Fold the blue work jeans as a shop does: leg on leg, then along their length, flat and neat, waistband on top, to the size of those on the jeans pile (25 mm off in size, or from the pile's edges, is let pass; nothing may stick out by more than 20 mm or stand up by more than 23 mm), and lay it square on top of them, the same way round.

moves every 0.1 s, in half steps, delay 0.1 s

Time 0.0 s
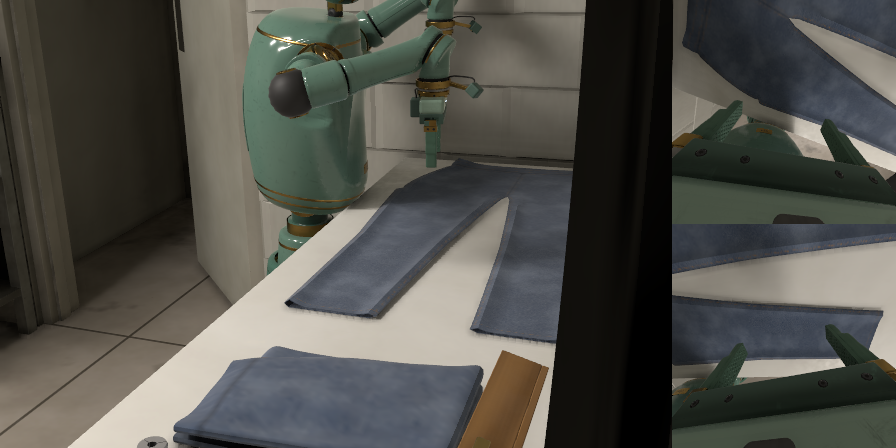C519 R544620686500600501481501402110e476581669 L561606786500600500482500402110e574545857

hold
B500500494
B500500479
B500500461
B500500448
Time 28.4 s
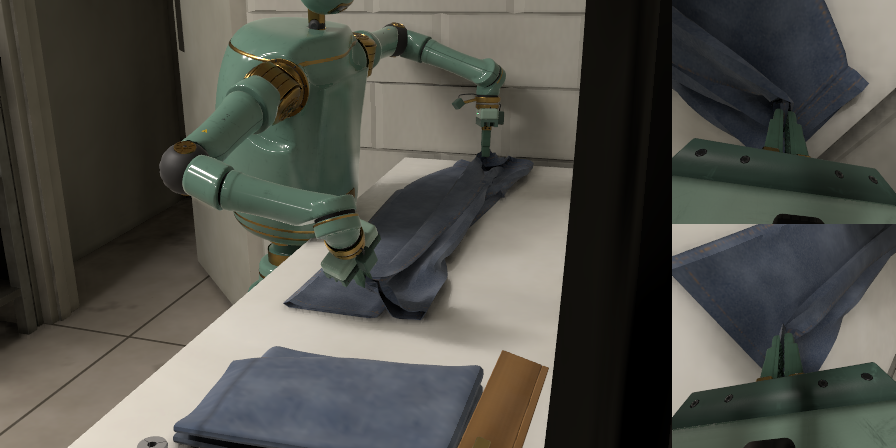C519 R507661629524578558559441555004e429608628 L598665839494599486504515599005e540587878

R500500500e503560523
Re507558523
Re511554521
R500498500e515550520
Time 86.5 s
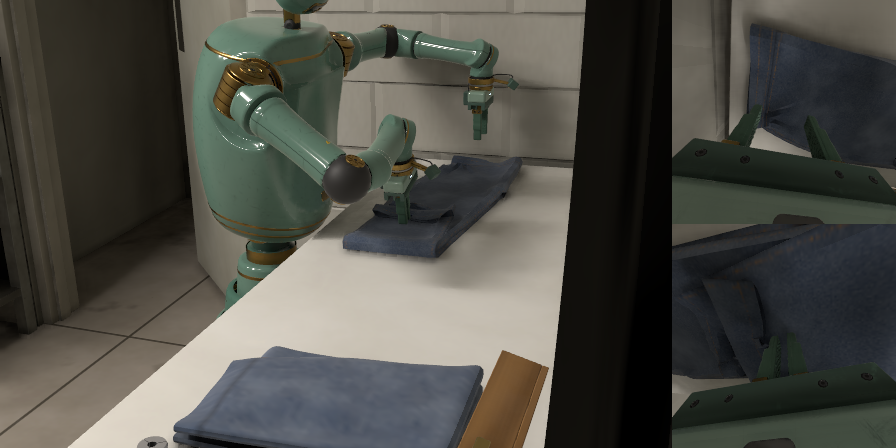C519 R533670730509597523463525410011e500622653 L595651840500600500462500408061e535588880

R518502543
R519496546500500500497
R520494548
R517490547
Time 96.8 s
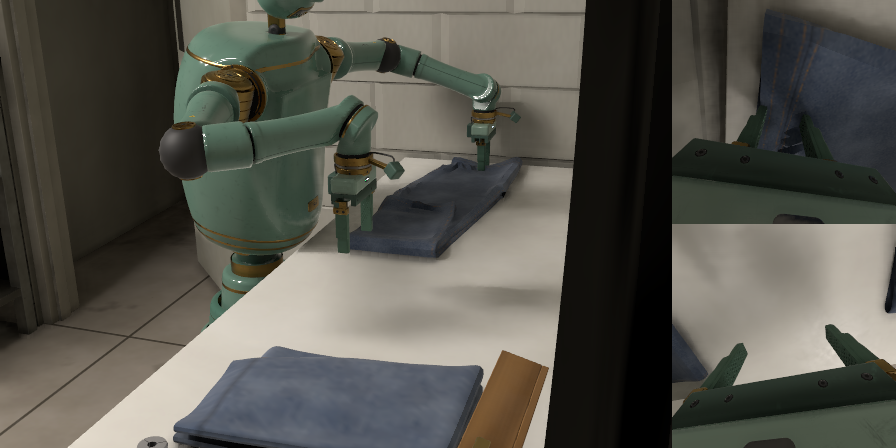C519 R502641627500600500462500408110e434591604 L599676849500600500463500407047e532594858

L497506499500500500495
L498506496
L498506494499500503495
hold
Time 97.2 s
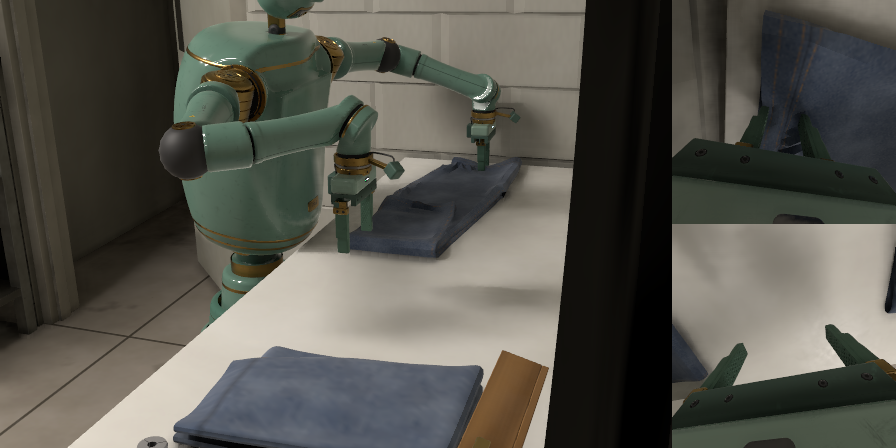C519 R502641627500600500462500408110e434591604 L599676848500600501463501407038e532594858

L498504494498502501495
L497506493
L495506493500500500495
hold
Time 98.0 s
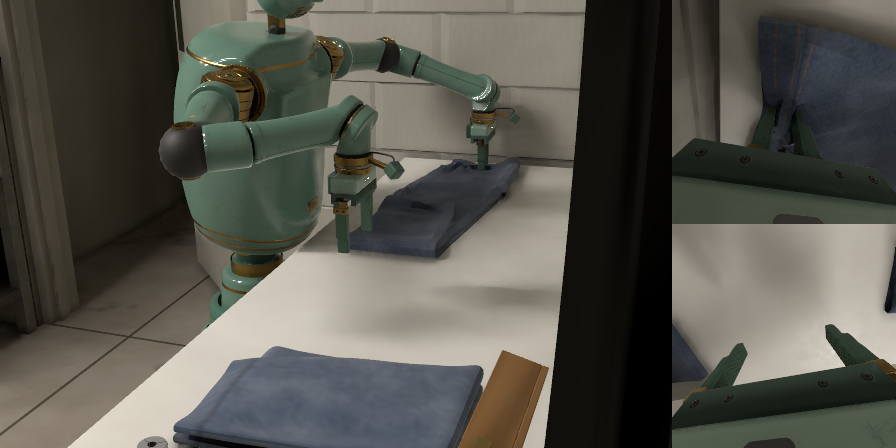C519 R502641627500600500462500408110e434591604 L598676847500600500463500407021e531594858

L498506494501500502495
L498506494
L497506493498502501495
hold
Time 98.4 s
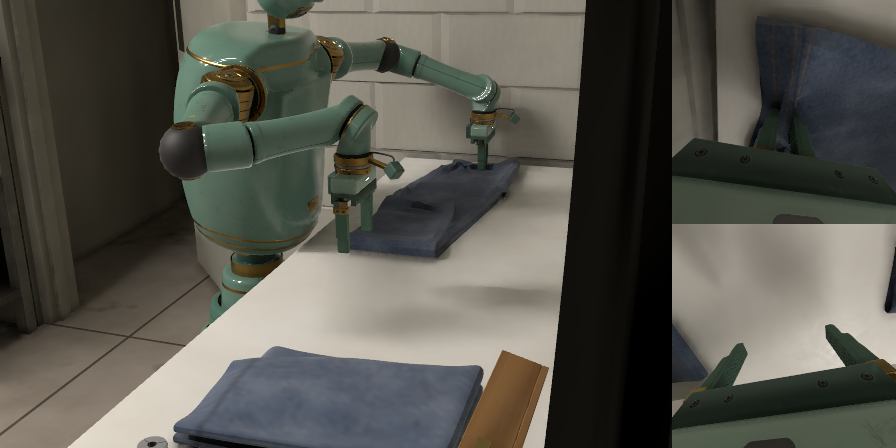C519 R502641627500600500462500408110e434591604 L598676846500600500463500407013e531594858

L496506495498500501496
L495506493
hold
L498506494
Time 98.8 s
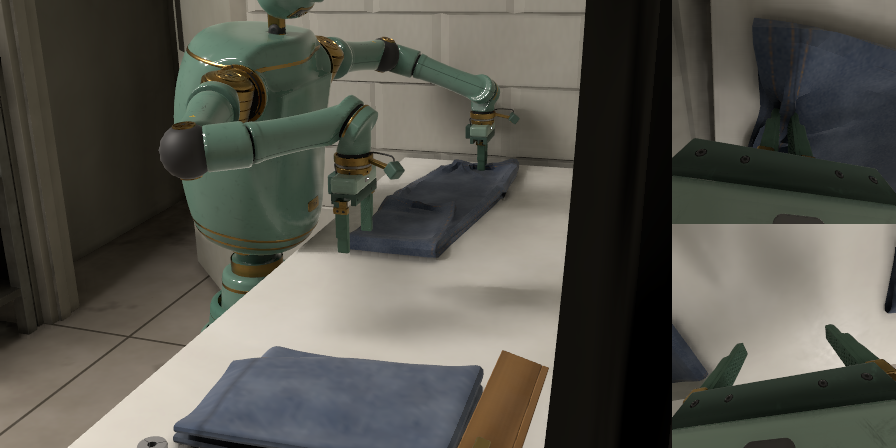C519 R502641627500600500462500408110e434591604 L597676845500600500463500407012e531594858

L498506494501500502497
L498504494500500500505
hold
L497506499
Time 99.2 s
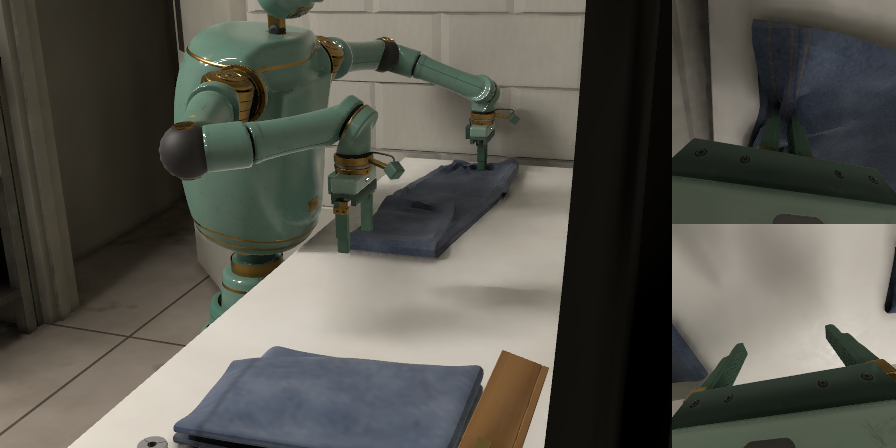C519 R502641627500600500462500408110e434591604 L597675844500600500463501407012e531594858

hold
hold
L499498498
L498492496
L496480491499502503500
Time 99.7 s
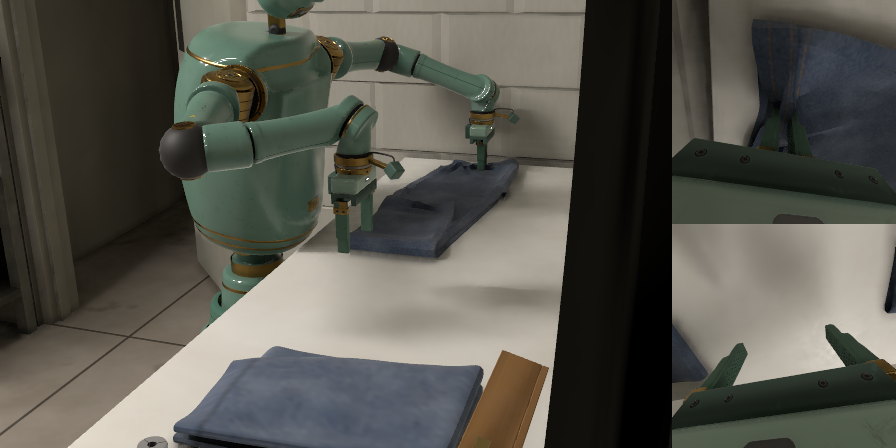C519 R502641627500600500462500408110e434591604 L597675844500600500463500407012e531594859

L495468487
L493456483
L491450482500500500505
L490450480
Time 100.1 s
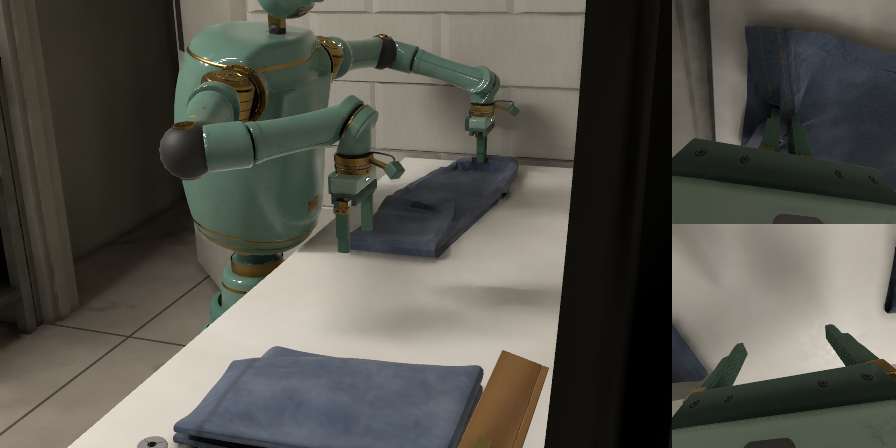C519 R502641627500600500462500408110e434591604 L596666841500600500462500407012e529591860

L489450479
L490452476
L489454474
L489458474
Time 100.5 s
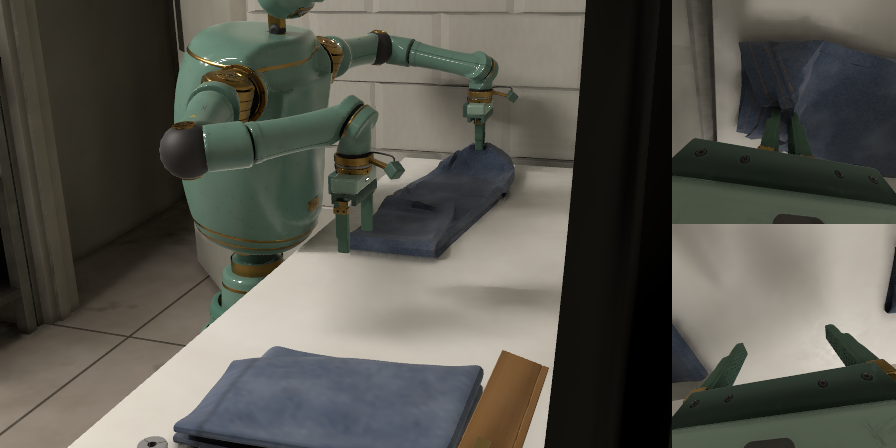C519 R502641627500600500462500408110e434591604 L594658836500600500462500407012e527589861

L490464480
L492474486
L494484492
L498492494
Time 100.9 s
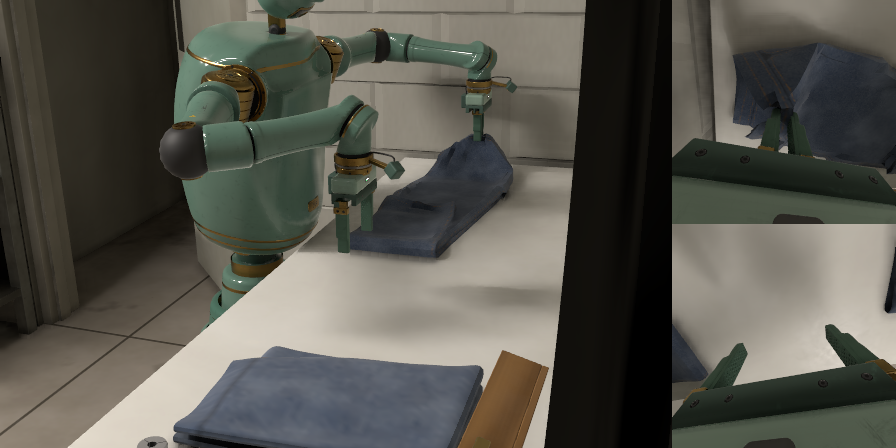C519 R502641627500600500462500408110e434591604 L592651832500600500462500407012e527588862

L499496498
hold
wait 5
L500504504
L501508508
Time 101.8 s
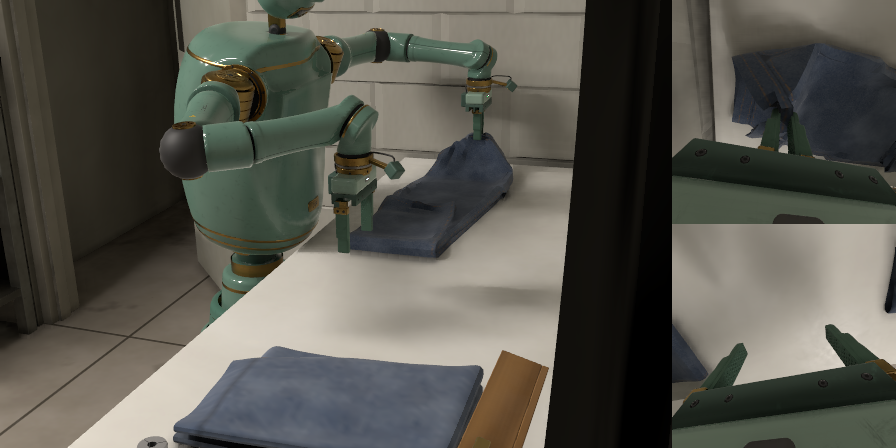C519 R502641627500600500462500408110e434591604 L592650832499600500462499407012e527588862

L506516515
L508524520
L510532524
L511536526
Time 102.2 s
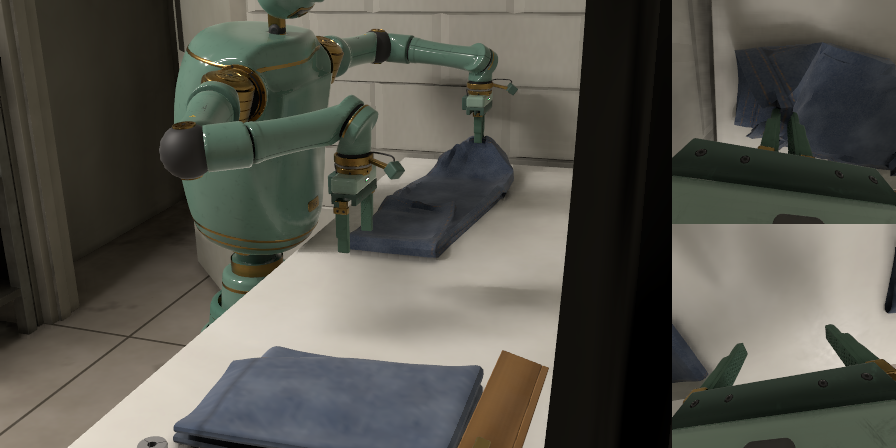C519 R502641627500600500462500408110e434591604 L594655836499600500462499407012e527589861

L511538526
L511538526
L508540525
L508540520
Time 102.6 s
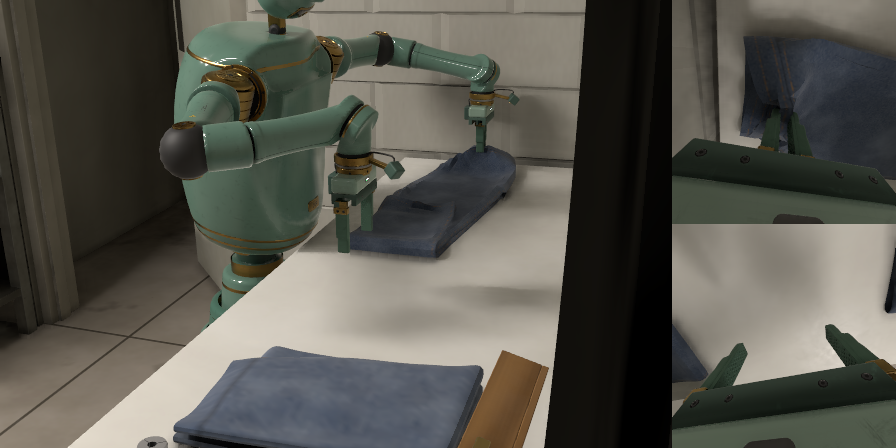C519 R502641627500600500462500408110e434591604 L596662840499600500462499407012e528590861

L507540517
L505534513
L503524507499500498500
L501514502
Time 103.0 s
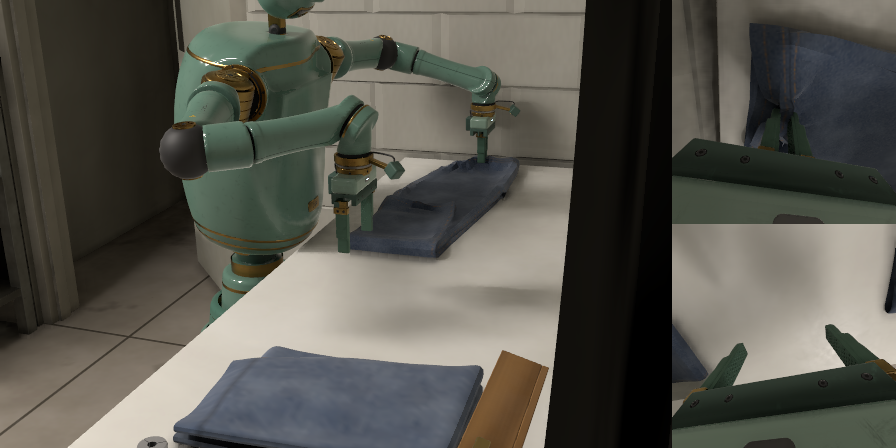C519 R502641627500600500462500408110e434591604 L597671845499600500462499407012e530593859

L498506501
hold
hold
hold
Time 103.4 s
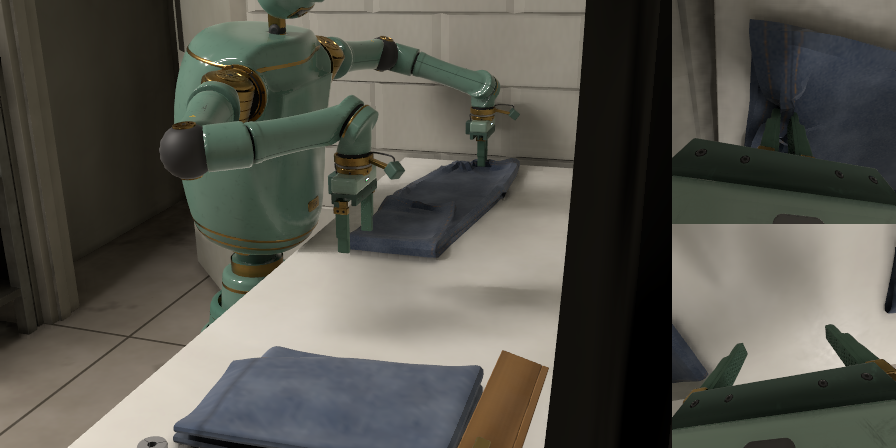C519 R502641627500600500462500408110e434591604 L597673845500600499462499408012e530593859

L502500504500500500514
L503500507500500500535
L505500511498500501500
L506500515496500502520
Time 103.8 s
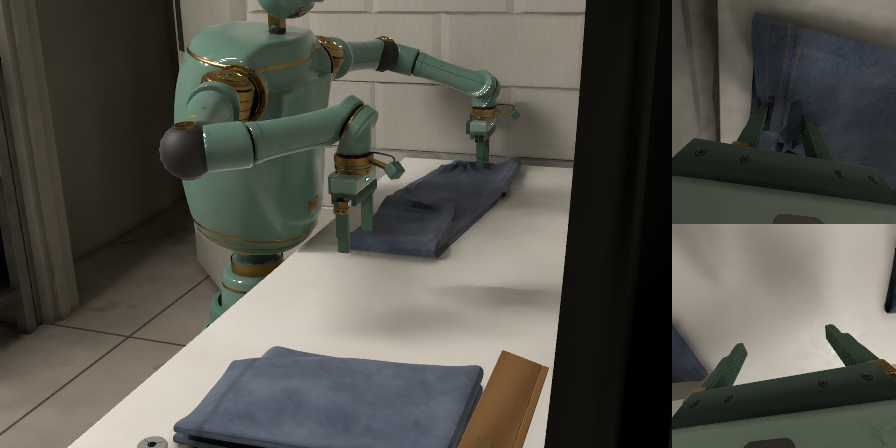C519 R502641627500600500462500408110e434591604 L598673846500600499462499408047e531594859

L508498518496500502500
L508496518496500502509
L506496515496500502500
L505498511
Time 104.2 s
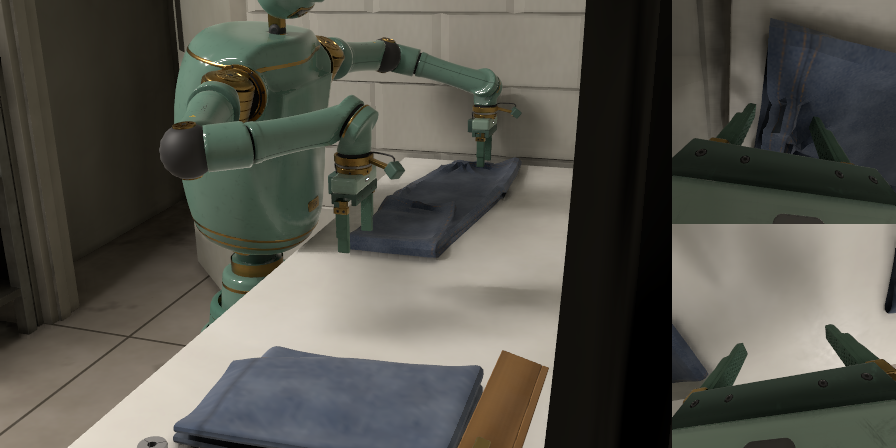C519 R502641627500600500462500408110e434591604 L600672850498600496462496408076e532594858

L502498506498500501500
hold
hold
L498500501
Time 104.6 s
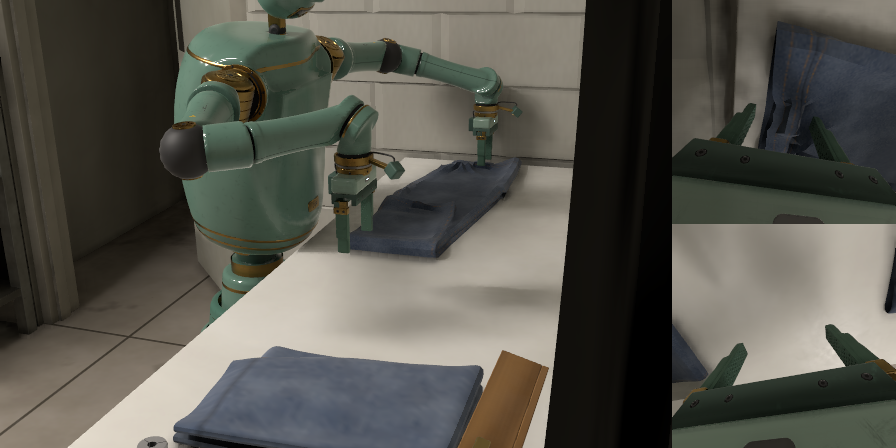C519 R502641627500600500462500408110e434591604 L600672850498600495462495408076e532595858

hold
L497504499
L497510497
L496512495
L498510494
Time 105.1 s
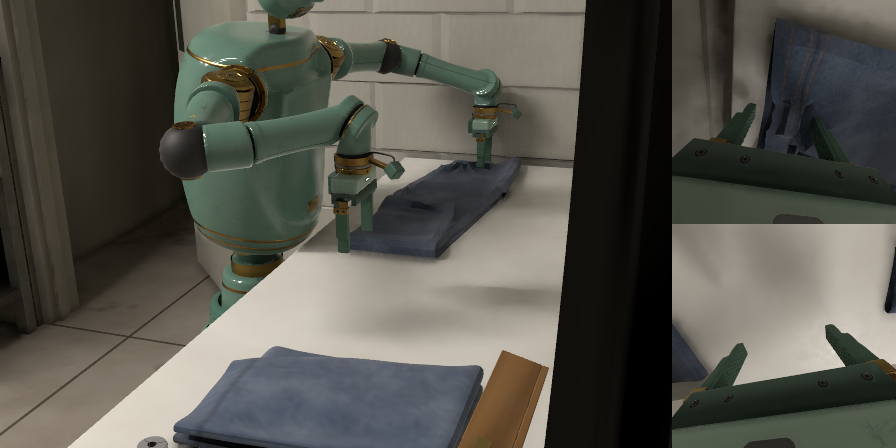C519 R502641627500600500462500408110e434591604 L600674850498600495462495408076e532595858

L498506496
hold
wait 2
L498500501
L498502501
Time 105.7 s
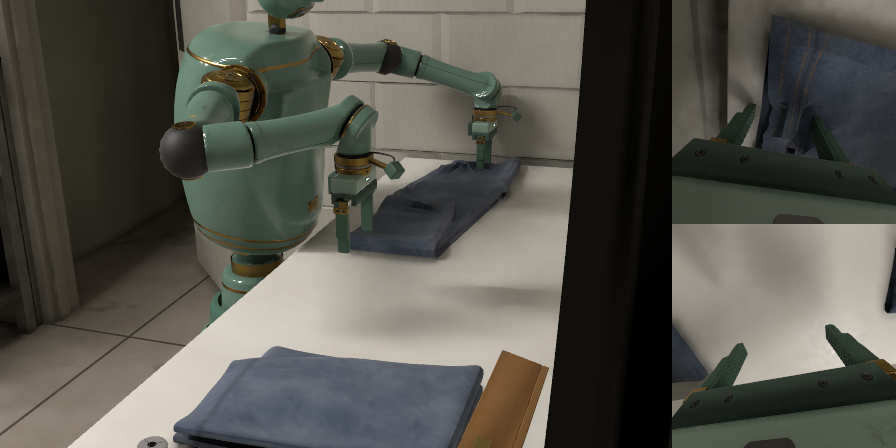C519 R502641627500600500462500408110e434591604 L599675849498600495462495408076e532595857

L500506500
L500506500
L500506500
L498506501
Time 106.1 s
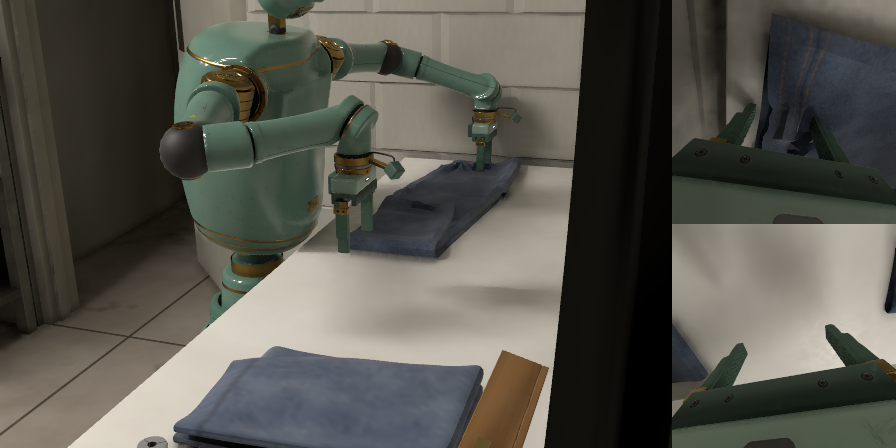C519 R502641627500600500462500408110e434591604 L599676849498600495462495408076e533596857

L500506500
L500506500
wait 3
L500506500
hold
hold
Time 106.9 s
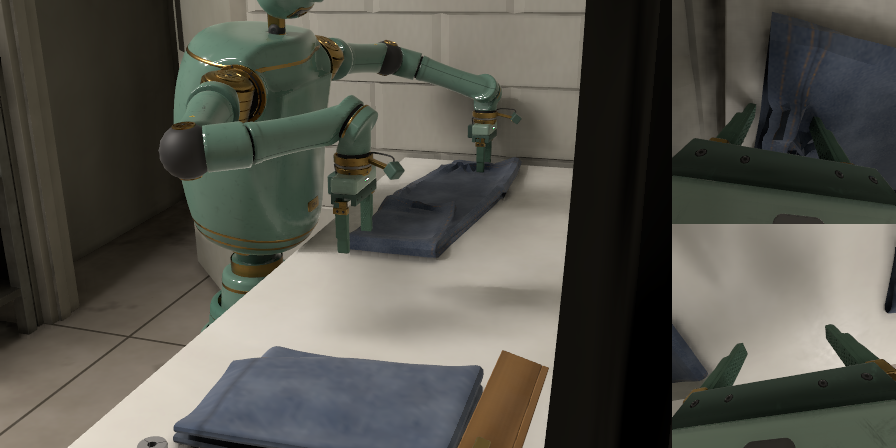C519 R502641627500600500462500408110e434591604 L599677849498600495462495408076e533596857

L500506500499500498494
L499506498
L498506496
L498506494500500500494
L497506493
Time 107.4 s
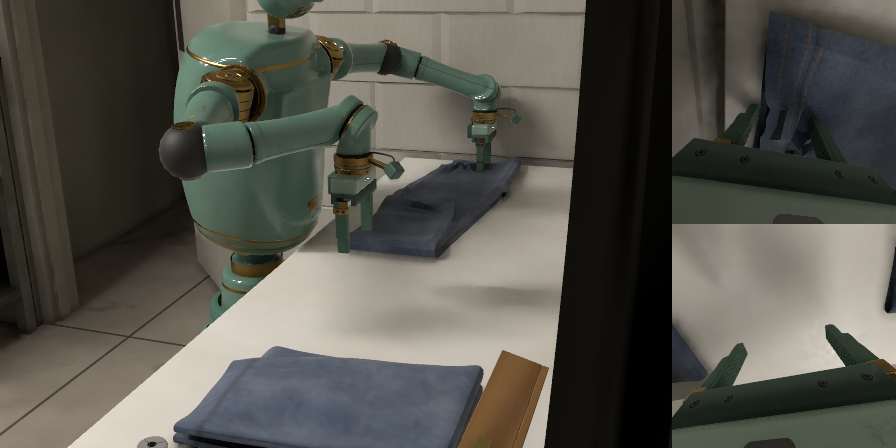C519 R502641627500600500462500408110e434591604 L599677849499600495462495408070e532596857

L497506493500498500494
L497506493
L497506493498500501494
L497506493
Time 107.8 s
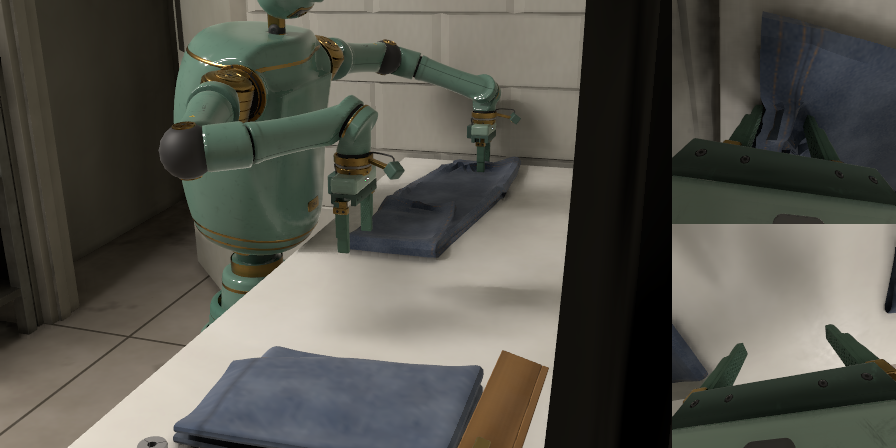C519 R502641627500600500462500408110e434591604 L599677848498600494463493407053e532596858

L497506493499500503494
L496506491
L497506493500500500494
L496506491498500501500
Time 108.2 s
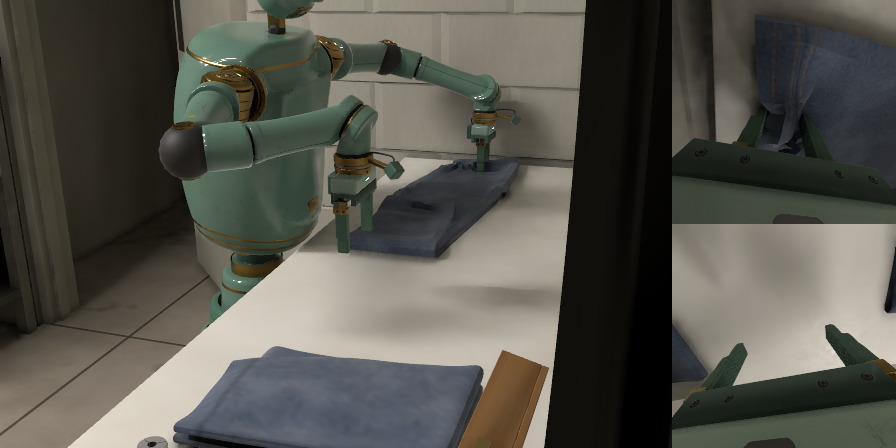C519 R502641627500600500462500408110e434591604 L598677847497600493463492407046e532596857

L497508493498500501494
L497506493496500502500
L497506493496500502494
L497506493
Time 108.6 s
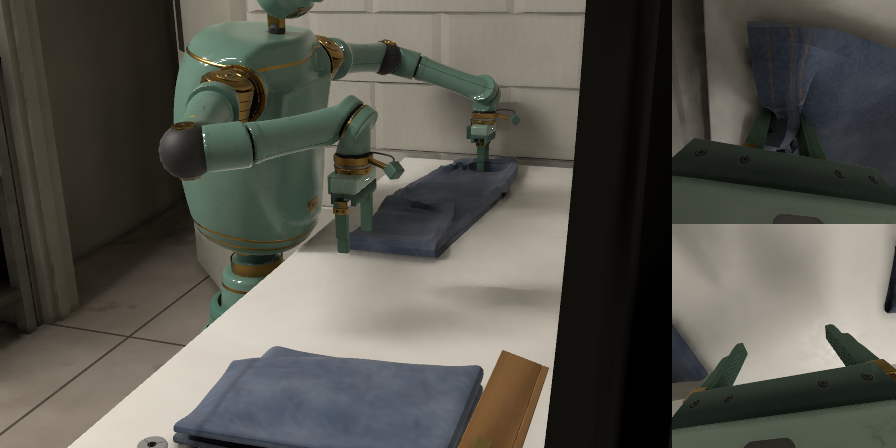C519 R502641627500600500462500408110e434591604 L598677845496599490463489408029e532596858

L497506493496502502494
L497506493494502502500
L497506493494500502494
L496506491494500502500
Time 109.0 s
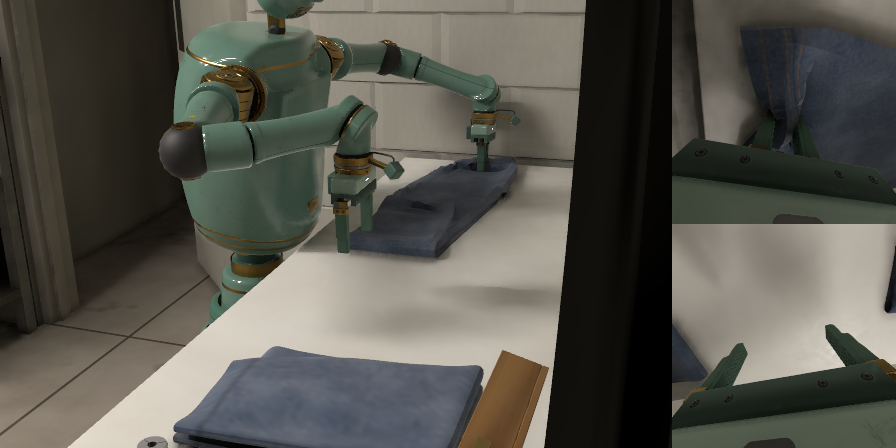C519 R502641627500600500462500408110e434591604 L597677844495599487463486408019e532596857

L495506493493500503494
L496506495493500503500
L498508496494500502494
hold
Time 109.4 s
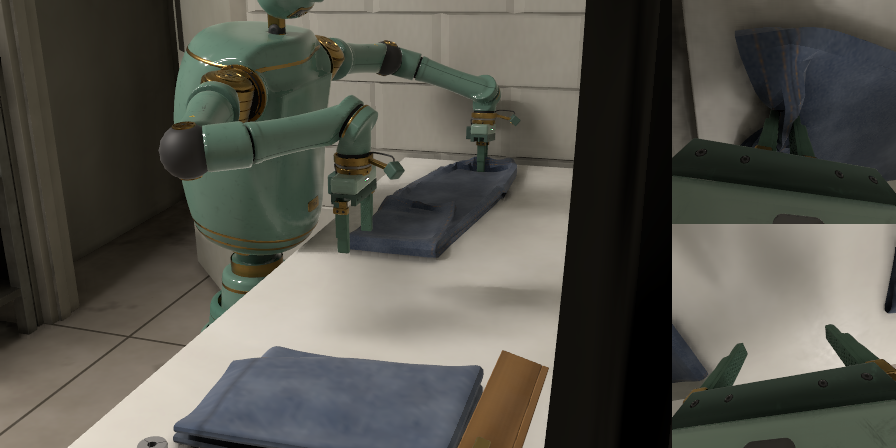C519 R502641627500600500462500408110e434591604 L597676843494598483463482409015e532596857

L499506498
hold
L499506498501500502496
hold
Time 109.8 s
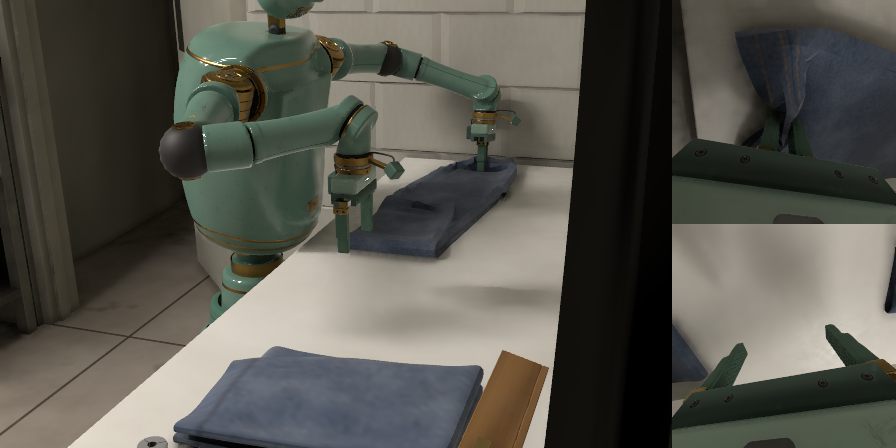C519 R502641627500600500462500408110e434591604 L597676843493598482463480409012e533596857

L497506499500500500504
hold
hold
L499508498
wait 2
L499498498
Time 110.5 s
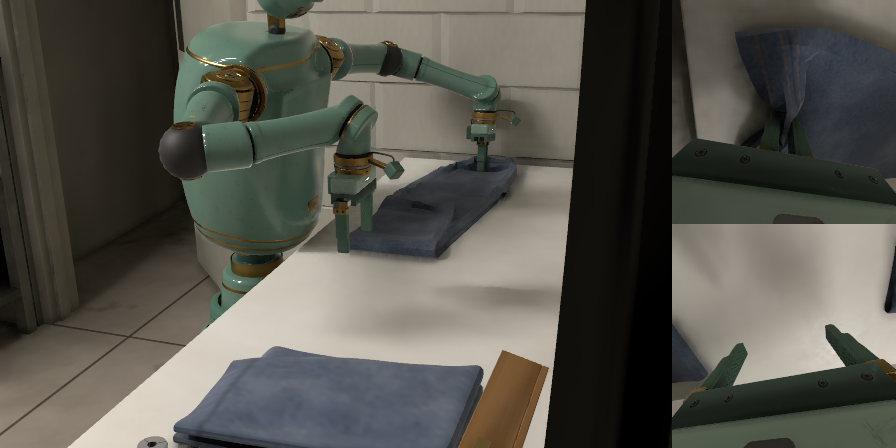C519 R502641627500600500462500408110e434591604 L597676843493598482463480409012e533597857

L496492495
L494480492502500499500
L493466488502502499504
L492454482503502501500
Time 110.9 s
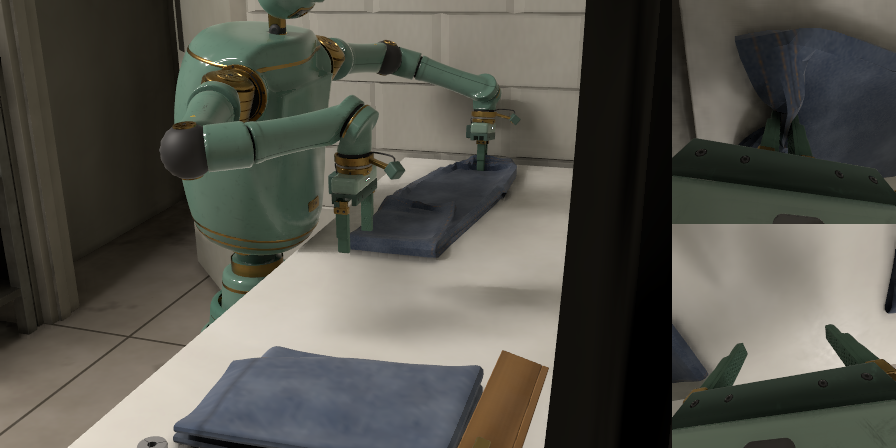C519 R502641627500600500462500408110e434591604 L596674841494598483463482409011e531595858

L491448478503500501500
L488446477503500501500
L488448477502500499500
L487450475502500499500
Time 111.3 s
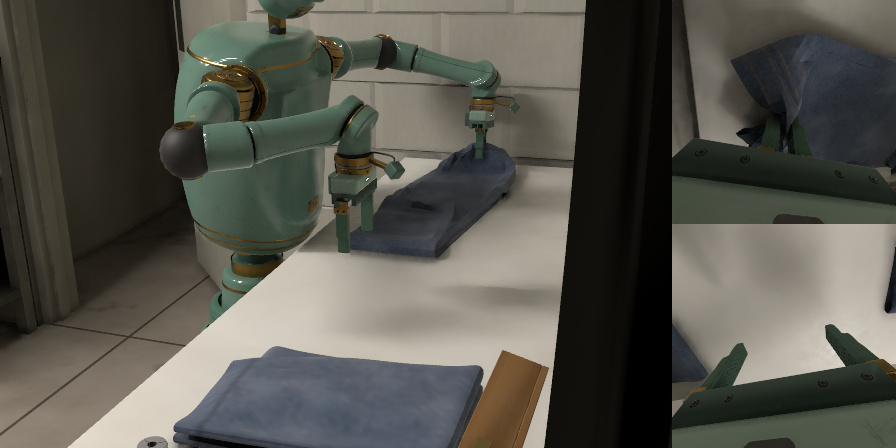C519 R502641627500600500462500408110e434591604 L594663837493599485463483409011e528591861

L489450472502500499500
L488450470502500499500
L486454471502502499500
L487458473
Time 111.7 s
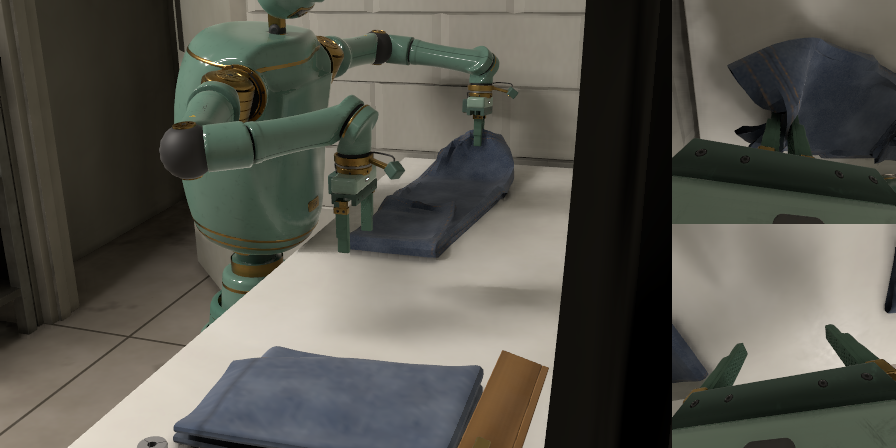C519 R502641627500600500462500408110e434591604 L592654832495599486463485408011e527589862

L488462477503500501500
L492474482
L495484489
L498492494
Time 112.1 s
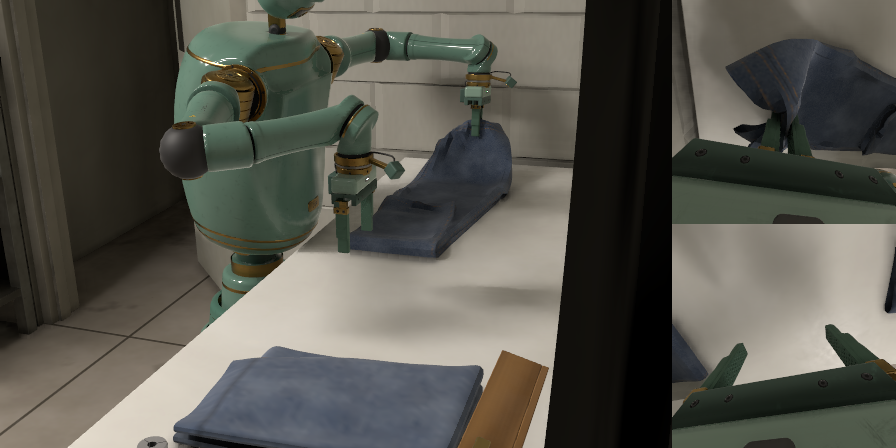C519 R502641627500600500462500408110e434591604 L590646826494599488463487408011e526588862

hold
hold
hold
L497492497
L494484492501500497500
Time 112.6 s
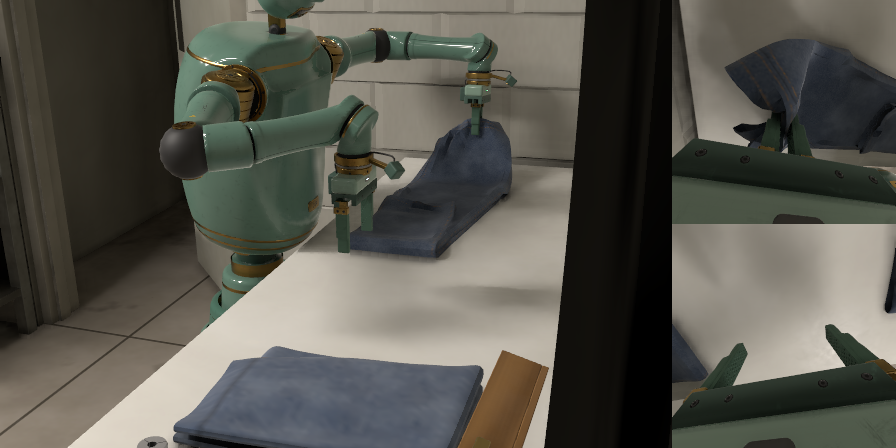C519 R502641627500600500462500408110e434591604 L590646826494599488463486408011e526588862

L491472484503500497500
L487462475504500498500
L486454465506500498500
L482450457506500498500
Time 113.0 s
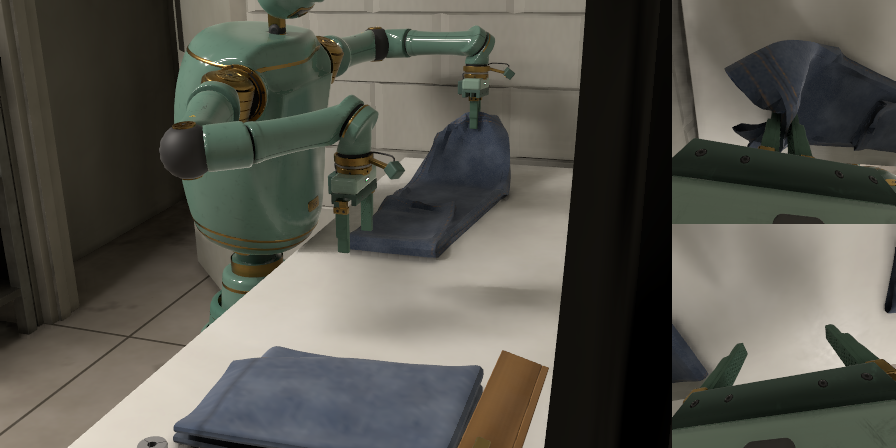C519 R502641627500600500462500408110e434591604 L588638820496599490462490408011e526587862

L478450453506500498500
L478452451506500498500
L479456448507500497500
L479458448509500496500
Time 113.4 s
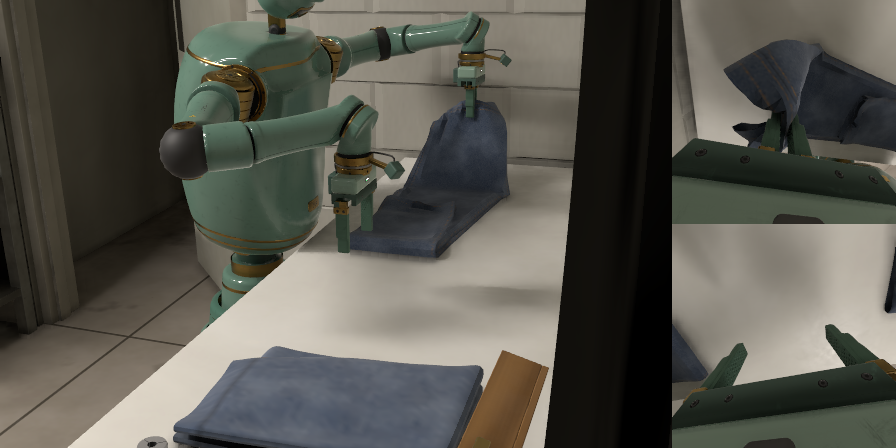C519 R502641627500600500462500408110e434591604 L584629811498600494462494408011e529587860

L477460445509500496500
L475462445507500497500
L475464445508500499500
L476468443510500498500
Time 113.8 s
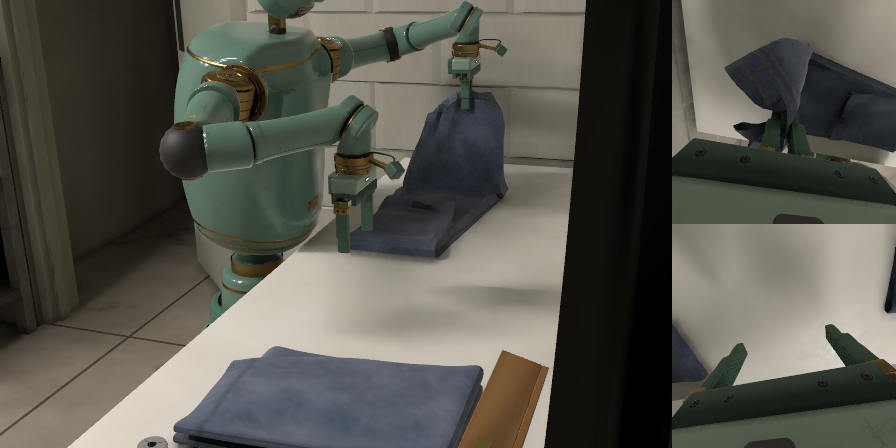C519 R502641627500600500462500408110e434591604 L579621800501600501462501407011e535587856

L476474441509500496500
L474480437509500496500e540472460
L474486437509500496500e537464459
R500498500 L474490437509500496504e536460455
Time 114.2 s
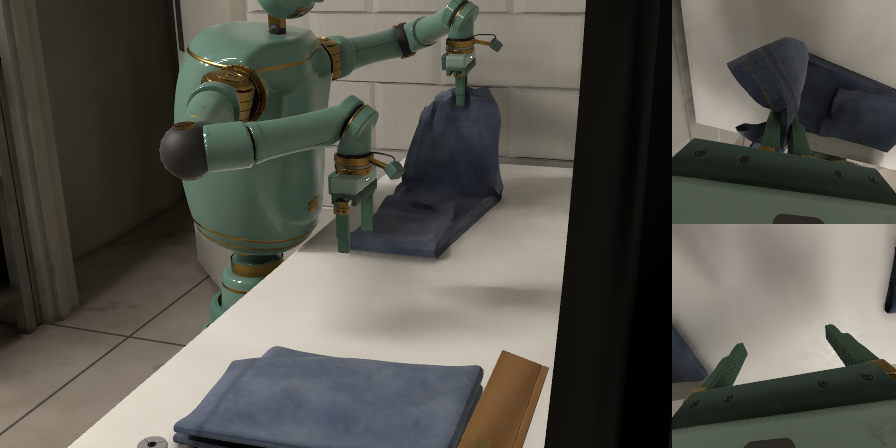C519 R502641627500600500462500408110e434591604 L573616786504599509463510408011e546581846

L471494436509500496500e533452450
L471494436511500495500e534452445
L471494436511500495500e532450437
Re500500500 L473496435511500495500e530456431
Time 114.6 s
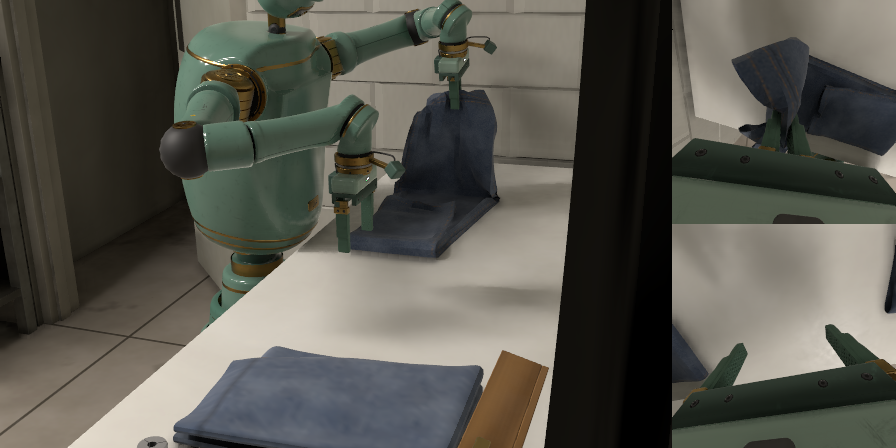C519 R502641627500600500462500408110e434591604 L568616772507598518463519409010e553571834

L473496435511500495500
L472500438511500495500
L474502437511500495500
L474508437513500495500
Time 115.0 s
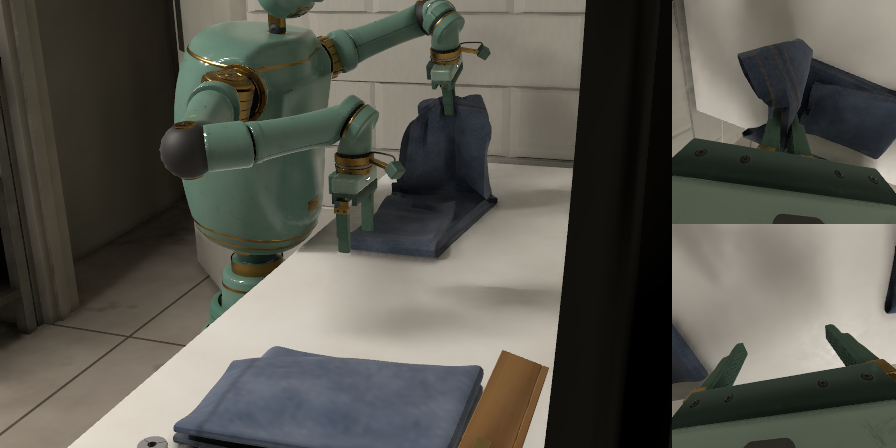C519 R502641627500600500462500408110e434591604 L563616760510596526464527411010e558565821

L475514439513502495500
L474518442512502493500
L474524442512500493500e508498410
L475526443513500495500
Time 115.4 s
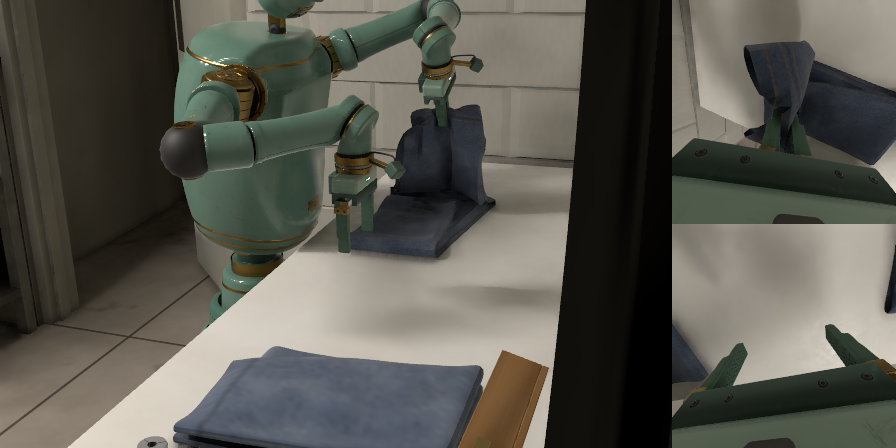C519 R502641627500600500462500408110e434591604 L558619747515592535465538414010e561560802

L477530445513500495500
L477530445513500495500
L476534447513500495500
L477536449513500495500
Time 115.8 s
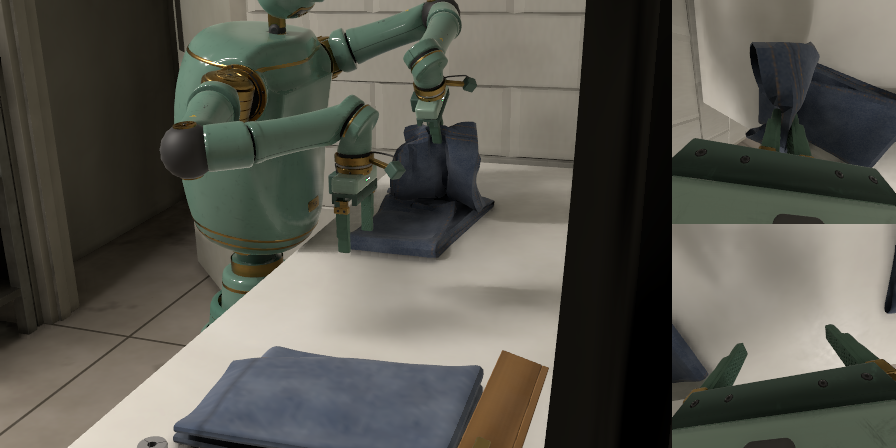C519 R502641627500600500462500408110e434591604 L553627734518587546468549419010e560561777

L478540451513500495500e483526416
L480542452513502495500e480532420
L481544454515502494500e474532422
L480546456514500492500
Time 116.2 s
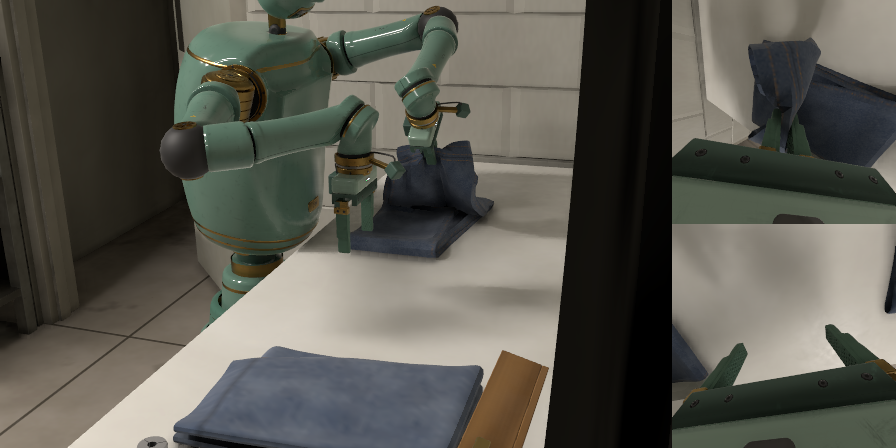C519 R502641627500600500462500408110e434591604 L549635725521582554469558425010e557565764

L481550458512500493500
L483550459511500495500
L484552461511502495500
L483552464510502494500
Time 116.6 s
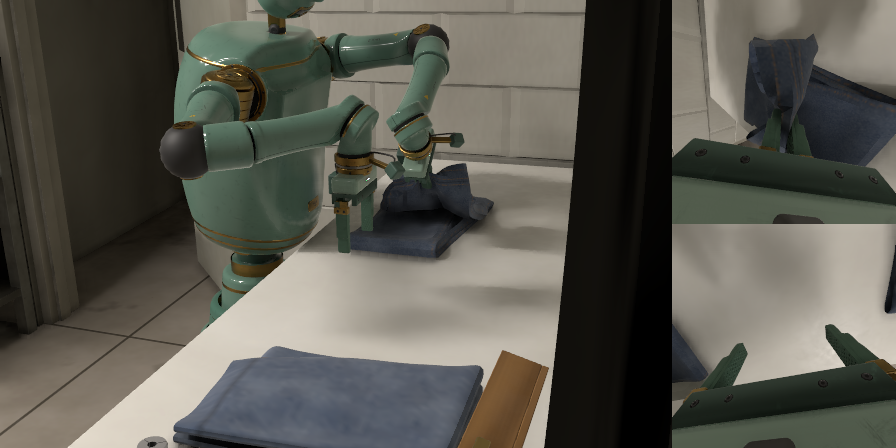C519 R502641627500600500462500408110e434591604 L545647715525574563472567432010e547575745

L484548467508500494500e466554454
L489542474507500497500e473556466
L493532483506500498500e479544476
L496520491504502498500
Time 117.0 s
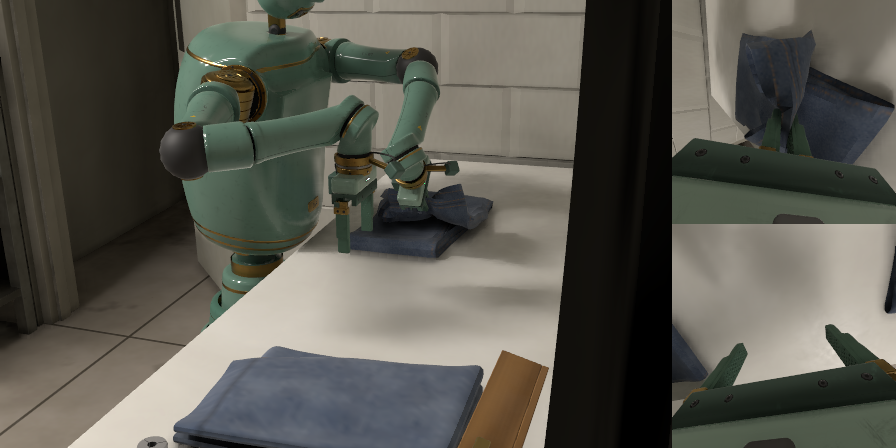C519 R502641627500600500462500408110e434591604 L543656710527569567474572436010e542584738

hold
hold
hold
hold
